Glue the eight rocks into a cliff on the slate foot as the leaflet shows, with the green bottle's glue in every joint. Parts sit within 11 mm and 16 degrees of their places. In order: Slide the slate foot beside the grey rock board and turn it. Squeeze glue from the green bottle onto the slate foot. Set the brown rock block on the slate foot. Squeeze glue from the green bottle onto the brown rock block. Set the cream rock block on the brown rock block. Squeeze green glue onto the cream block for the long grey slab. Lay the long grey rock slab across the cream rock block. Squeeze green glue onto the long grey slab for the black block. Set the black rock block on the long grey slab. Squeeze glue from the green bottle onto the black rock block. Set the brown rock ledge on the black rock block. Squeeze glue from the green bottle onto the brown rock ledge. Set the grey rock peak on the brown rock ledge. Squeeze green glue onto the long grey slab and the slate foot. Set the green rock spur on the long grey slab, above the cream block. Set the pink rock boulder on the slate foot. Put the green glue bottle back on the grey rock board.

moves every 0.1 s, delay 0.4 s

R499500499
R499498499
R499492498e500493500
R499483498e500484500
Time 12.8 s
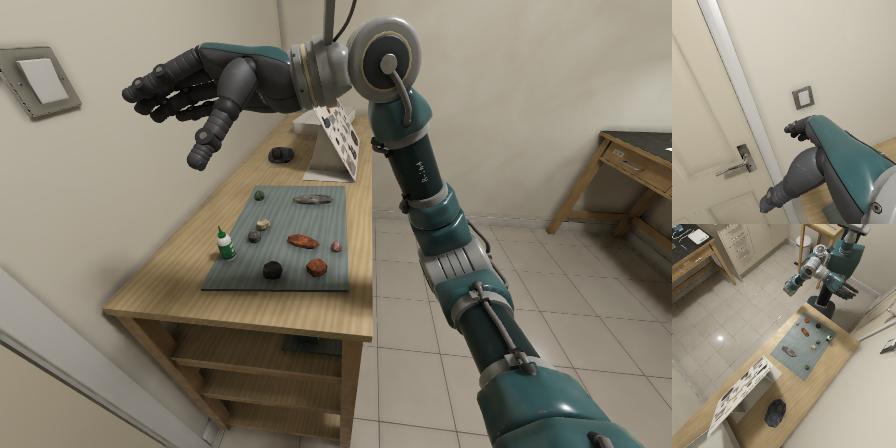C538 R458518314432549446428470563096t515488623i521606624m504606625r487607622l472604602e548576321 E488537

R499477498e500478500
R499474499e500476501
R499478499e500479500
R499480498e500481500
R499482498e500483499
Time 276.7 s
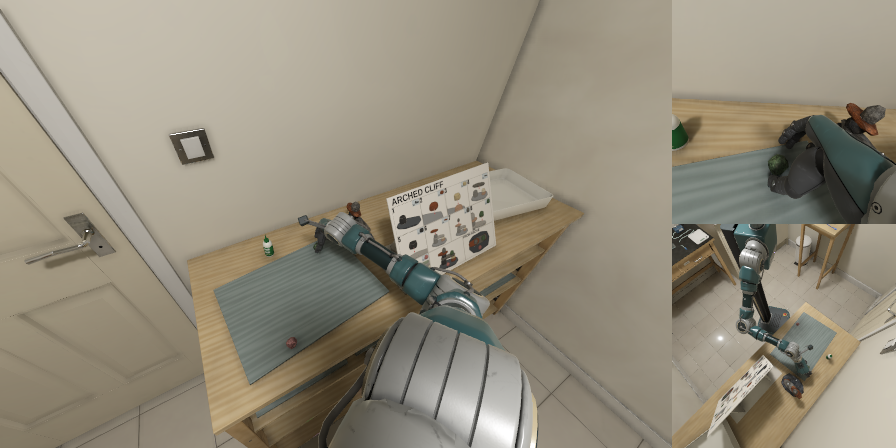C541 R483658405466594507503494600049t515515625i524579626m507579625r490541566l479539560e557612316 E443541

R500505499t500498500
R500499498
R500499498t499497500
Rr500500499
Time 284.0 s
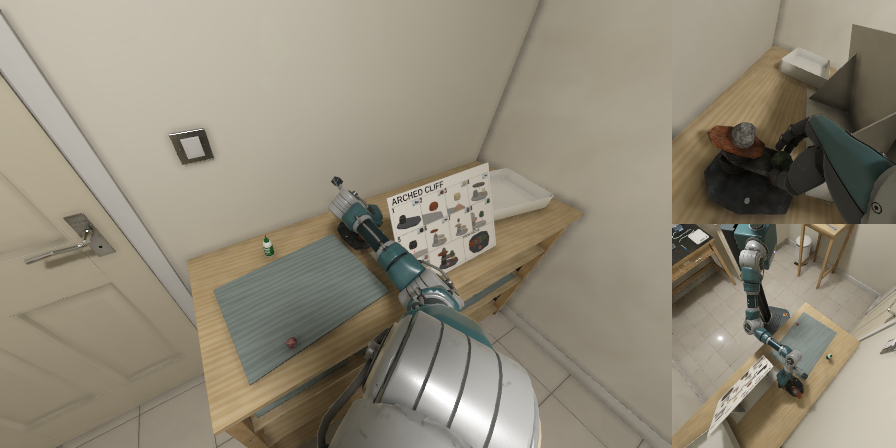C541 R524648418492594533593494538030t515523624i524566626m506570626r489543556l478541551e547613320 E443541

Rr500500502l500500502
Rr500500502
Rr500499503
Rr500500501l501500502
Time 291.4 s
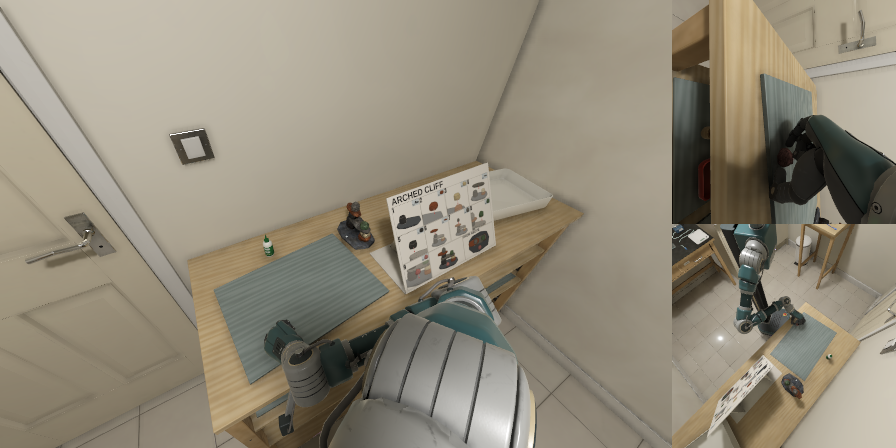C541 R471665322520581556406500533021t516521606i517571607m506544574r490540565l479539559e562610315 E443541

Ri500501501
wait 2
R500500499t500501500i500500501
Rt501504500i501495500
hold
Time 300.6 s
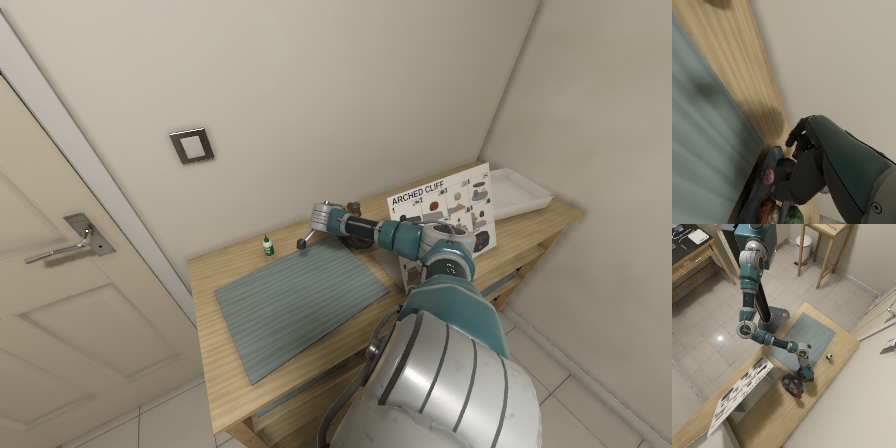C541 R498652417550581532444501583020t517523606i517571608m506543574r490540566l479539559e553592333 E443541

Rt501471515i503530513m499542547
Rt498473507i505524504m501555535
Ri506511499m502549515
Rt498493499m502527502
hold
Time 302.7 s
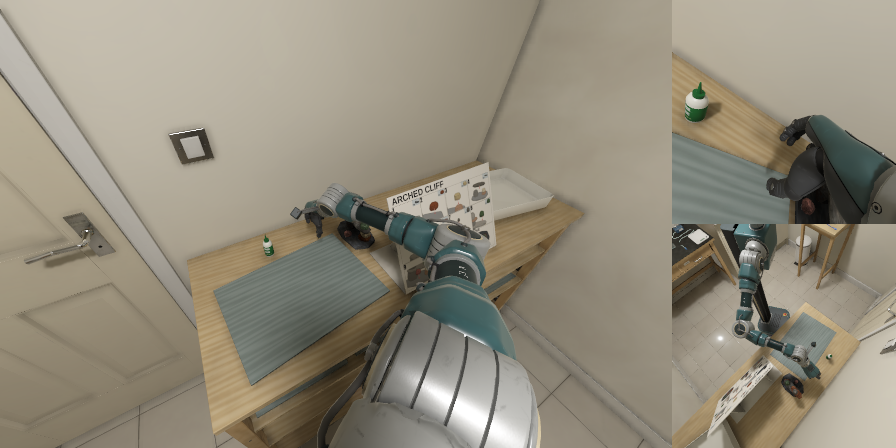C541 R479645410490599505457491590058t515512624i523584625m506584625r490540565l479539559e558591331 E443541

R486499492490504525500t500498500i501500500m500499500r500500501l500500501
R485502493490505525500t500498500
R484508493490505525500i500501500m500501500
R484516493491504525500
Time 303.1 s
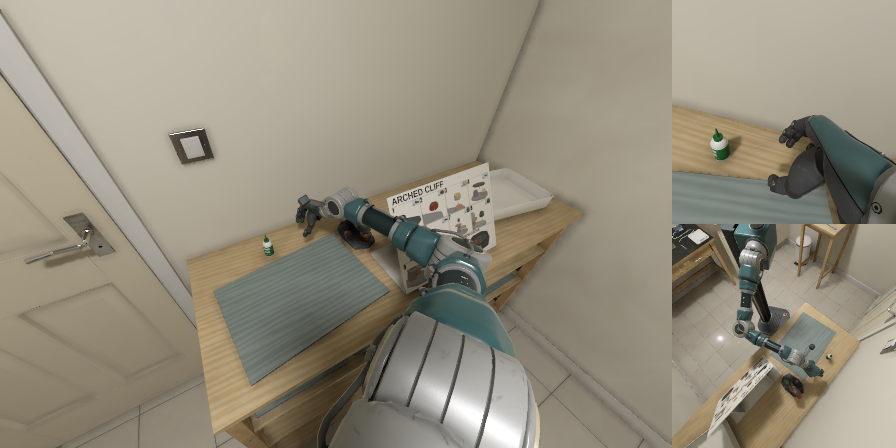C541 R470642408454589493467490594050t515516625i523580625m506581625r490540566l479539559e558597328 E443541

R485522493491504524500
R488522493493503519500r500500499
R491518494495502513500
R495510496498501507500
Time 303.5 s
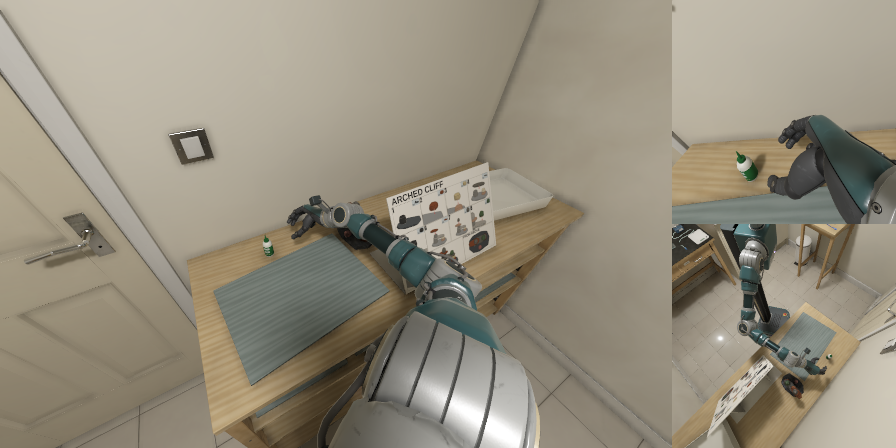C541 R462643405425564485476494597051t515514624i524580625m506580625r490540567l478539560e553609321 E443541

hold
hold
hold
R491502497t500504500i500497500m500497500
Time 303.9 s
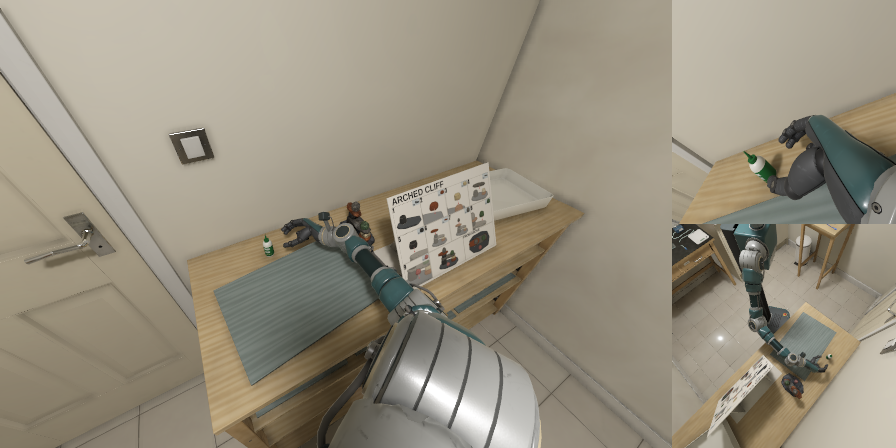C541 R456651403409539483481499598052t515513624i524580625m506580625r490540566l478539560e541622313 E443541

R480506496i500498500m500498500
R474509495t501509499i500496500m500496499r500500498l501500498
R474510495t500501500i500499500m500499500r500500501l501500500
R478507495t500506499i500496499m500496499r500500499l500500499
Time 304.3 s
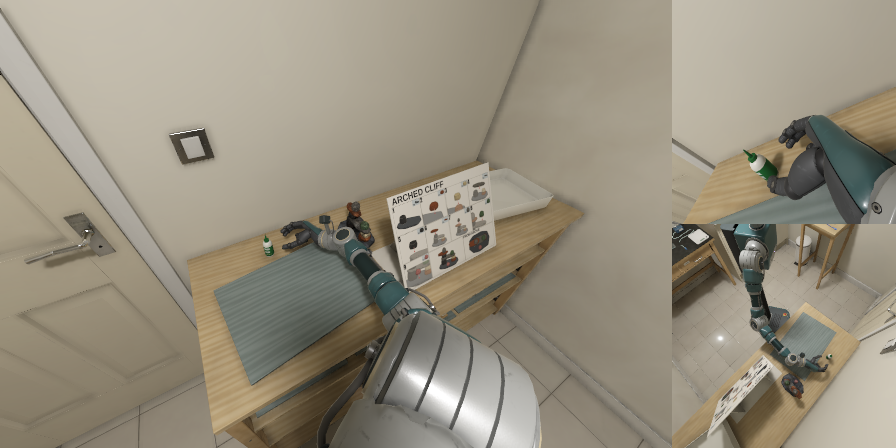C541 R456652403409537483481499598052t515513625i524580625m506580625r490540566l478539560e539623312 E443541

R483502495t500498500i500499500m500499500r500500501l500500501
R491499497t500498500
Rm500501501
hold
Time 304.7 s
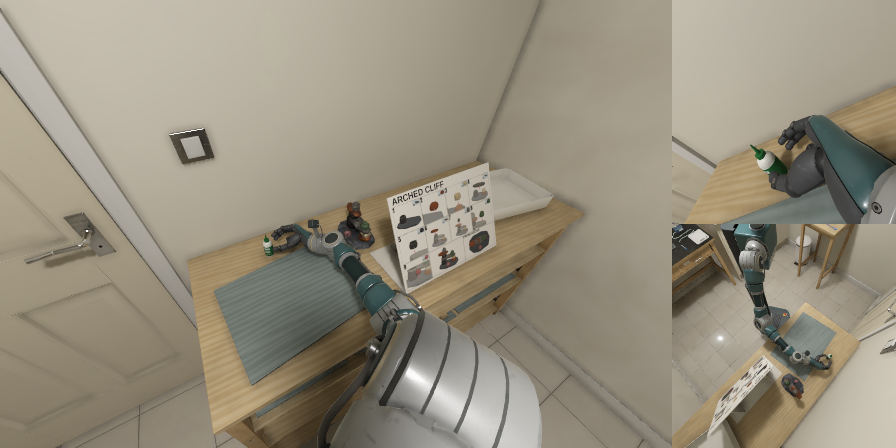C541 R446655401409537483481499598042t515520624i524577625m506577625r490540565l479539559e532625313 E443541

Rt500502500i500497500m500498500
Rt500505500i500495500m500495500
Ri500495500m500495500
Rt500504500i500495500m500495500
Rt500503500i500495500m500495500
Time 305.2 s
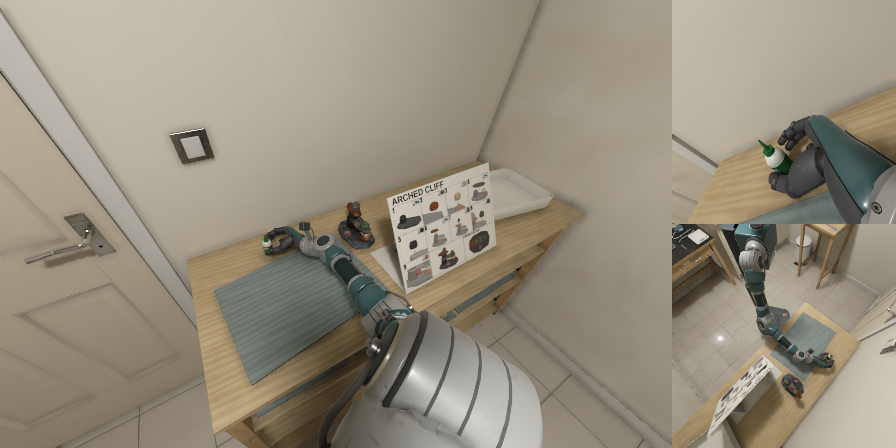C541 R441656400409537483481499598043t515518624i524576625m506576625r490540566l479539560e529625313 E443541

Rt500503500i500495500m500495500
Rt500504500i500495500m500495500
Rt500499500i500495500m500495500
Rt500504499i500498499m500498499
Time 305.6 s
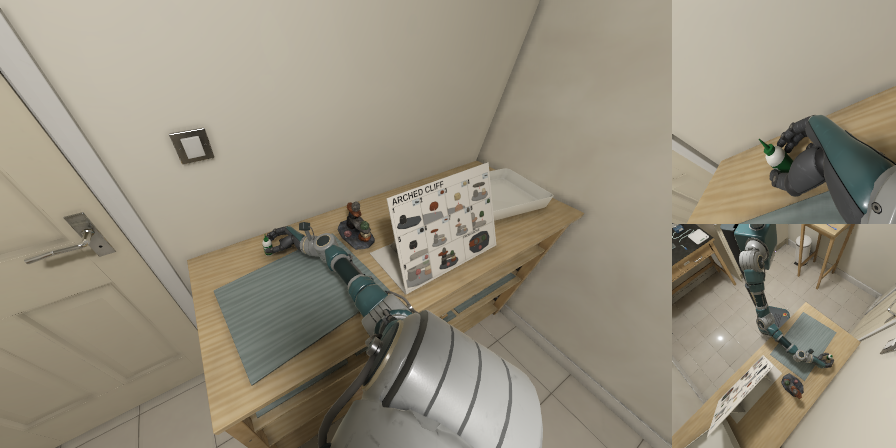C541 R441656400409537483481499598033t515522624i524570625m506571625r490540566l479539560e529625313 E443541

Rt501511497i499496498m500497498r500501498l500500498
Rt501519495i499495498m500495497r500500497
Ri499493498m499493497l501500497
Rr500500497
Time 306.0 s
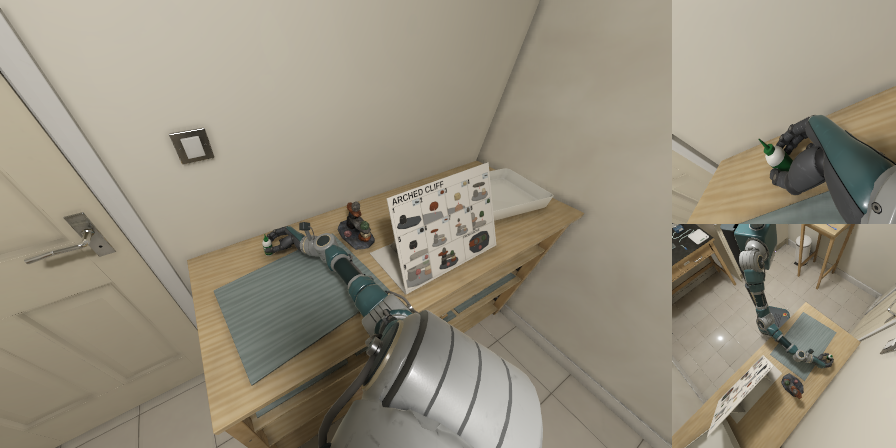C541 R441656400409537483481499598027t515523625i524566626m506566626r490540566l479539560e529625313 E443541

Ri499492498r500500497l501501498
Rr500500497l500500498
Rr500500497l500500498
hold
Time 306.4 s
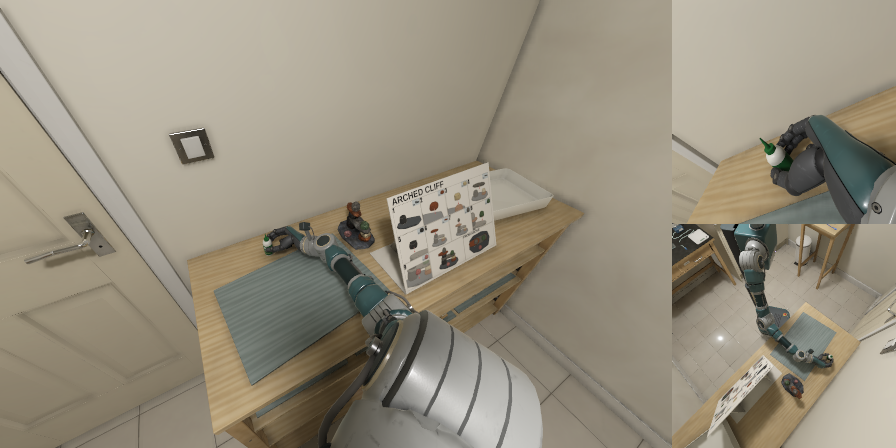C541 R441656400409537483481499598025t515526624i524566625m506566625r490540563l479539557e529625313 E443541

R500497498r500501497l500501498
R500485496
R498475491500499500500
R491478472500495500500r499501499l500501498
R482488453501491500500e520502491
R478495443501489500500e515505487
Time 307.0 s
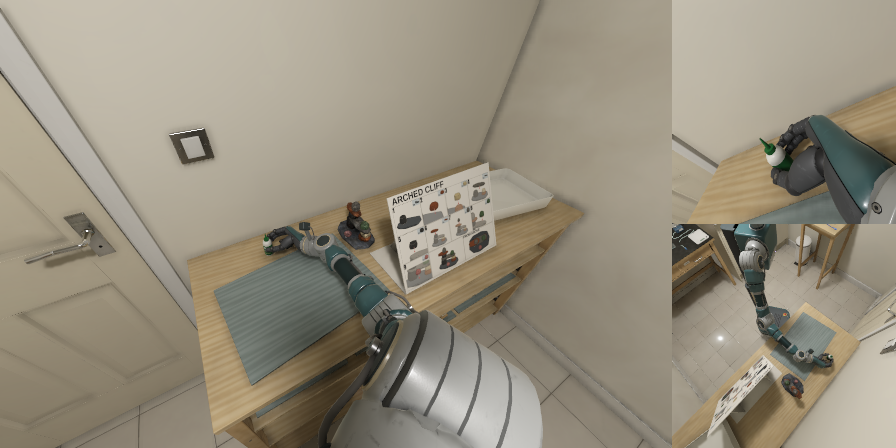C541 R441656400409537483481499598025t515525624i524565625m506566625r491540559l479540554e529625313 E443541

R479498445501489501500r500501499e508507486
R484504457501491501500
R489508470500494500500
R495505485
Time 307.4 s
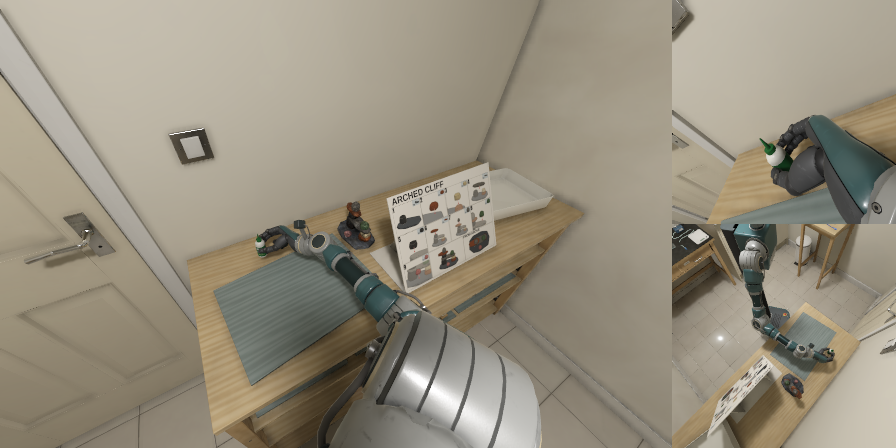C541 R437649389410537477475499597025t515525624i524565625m506566625r490541557l478541552e537625311 E443541

R499501494
hold
R500499499
hold
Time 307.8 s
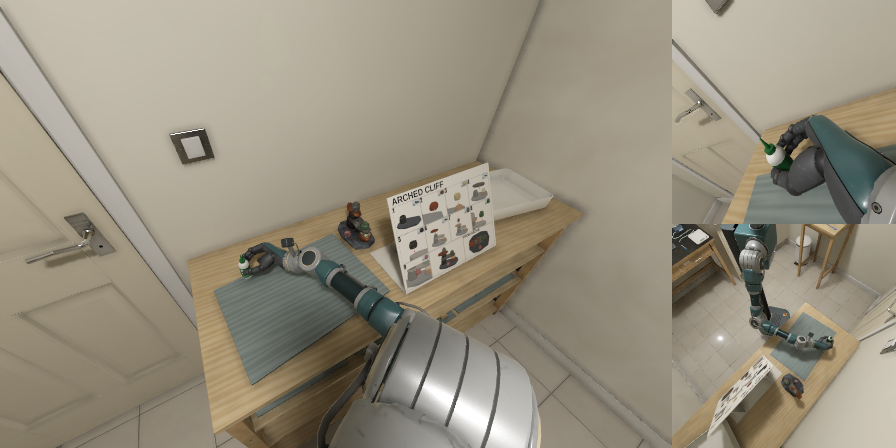C541 R431650371413537466463498593025t515525624i524565625m506566625r490542556l478542551e540627306 E443541

R500501499500500501500
R500503498
R500503499499500501500
R500503499
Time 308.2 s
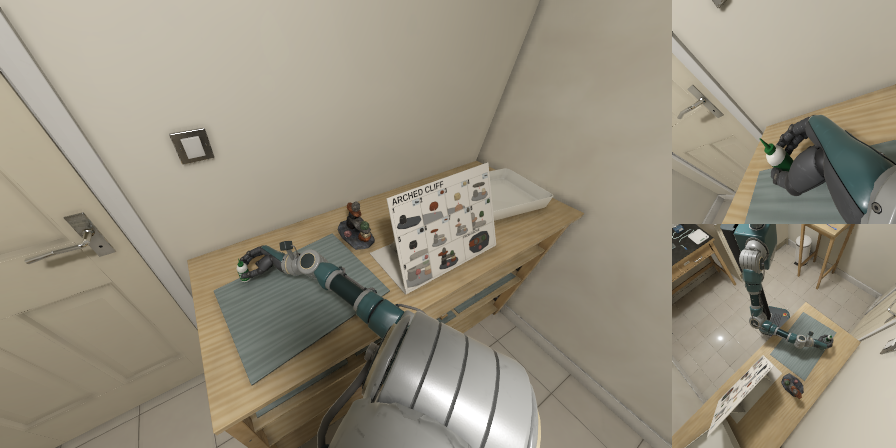C541 R430651369414537466462498593025t515525624i524565625m506566625r490542556l478542551e540628305 E443541

R500504499
R500504498
R500503499
R500504499
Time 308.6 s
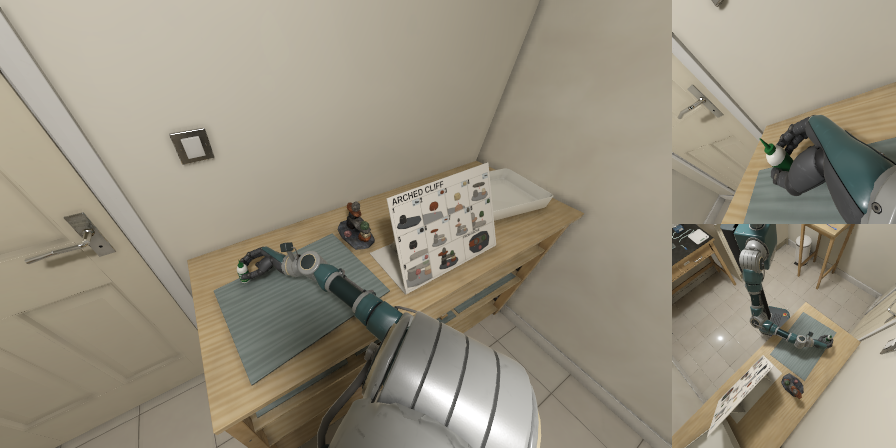C541 R430652369413536465462498593025t515525624i524565625m506566625r490542556l478542551e539629305 E443541

R500504499
R500504498t501512497i499494498m500494498
R500499499t500504499i500498499m500498499
Rt499500500i500501500m500501500
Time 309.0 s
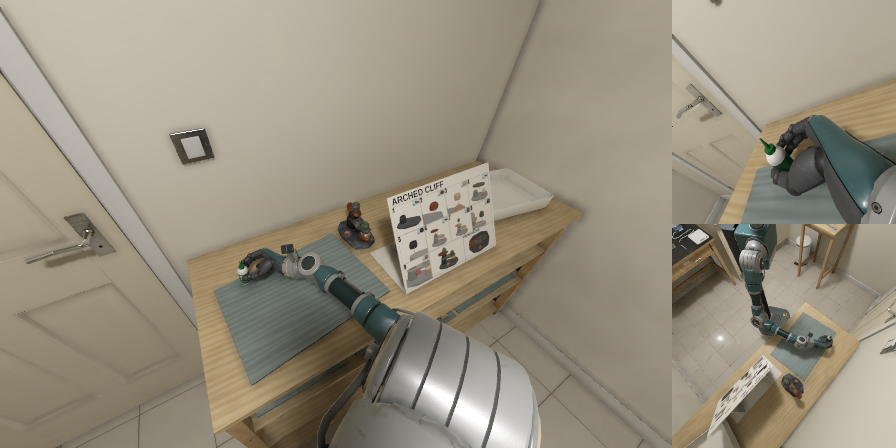C541 R430654369413535465462499593025t515525624i524565625m506566625r490542556l478542551e538629304 E443541

Rt499499500i500501500m500502500
Rt499498500i500502500m500502500
R501499498t500498500i500502500m500503500
Rt500494500i500507500m500507500r500499501l500499501
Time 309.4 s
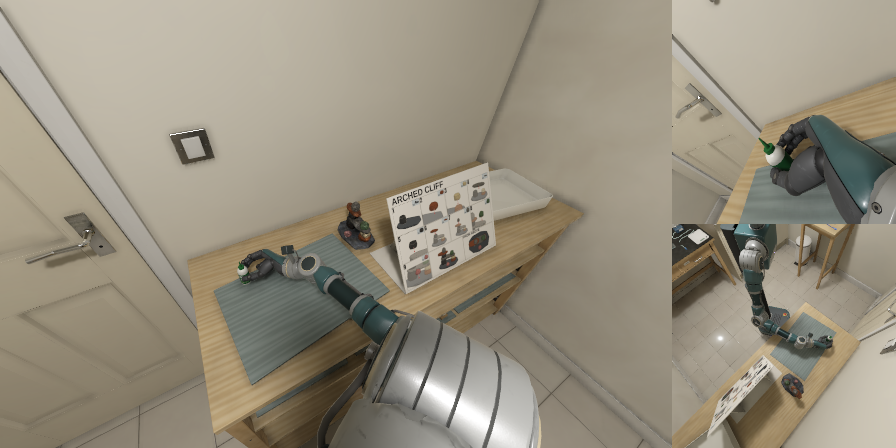C541 R430654370413535465462498593026t516525624i524566625m506566625r490542556l478542551e536630304 E443541

Rt500493500i500509500m500509500r500497503l500499504
Rt500495500r500499506l500499503
R507494501r500499505l501499506
R518487505
